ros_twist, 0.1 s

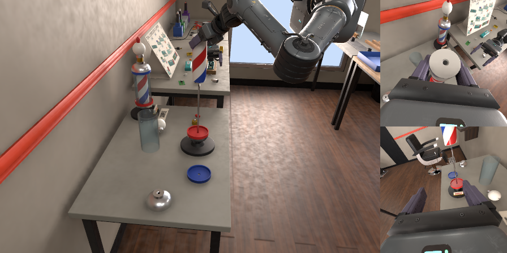R 438 -123 330, -8 95 -31, 99 6 -9, 90. L 483 140 509, 58 -52 -62, -66 -75 1, 60. Base. Camera 402 1251 822, 9 -84 -54, -99 -11 0

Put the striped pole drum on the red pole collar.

right_twist: {linear: {x: 0.000, y: 0.000, z: 0.000}, angular: {x: 0.00, y: 0.00, z: 0.00}}
right_gripper: {position: 0.090}
left_twist: {linear: {x: 0.000, y: 0.000, z: 0.000}, angular: {x: 0.00, y: 0.00, z: 0.00}}
left_gripper: {position: 0.050}
cmd_vel: {linear: {x: 0.000, y: 0.000}, angular: {z: 0.00}}
